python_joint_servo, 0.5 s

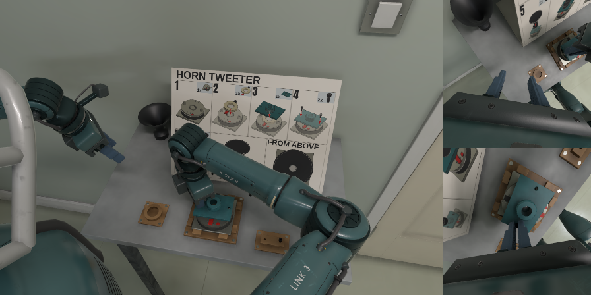R joints 76 21 -84 103 -102 94 119, 406 -31 67, 0 0 -100, -63 -78 0, 7. L joints 84 62 -75 131 -99 82 37, 400 179 173, 31 -20 -93, -54 -84 0, 47. Torso joints 355. Base. Camera 72 -273 709, 60 30 -74, 40 -91 -5
right.servo_j([1.324, 0.373, -1.462, 1.796, -1.788, 1.637, 2.085])
right.gripper.move(0.007)
left.servo_j([1.471, 1.073, -1.317, 2.293, -1.725, 1.423, 0.646])
left.gripper.move(0.047)
torso.move(0.355)
base.move(0.000, 0.000, 0.000)

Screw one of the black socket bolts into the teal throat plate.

right.servo_j([1.274, 0.368, -1.406, 1.800, -1.830, 1.682, 2.858])
right.gripper.move(0.022)
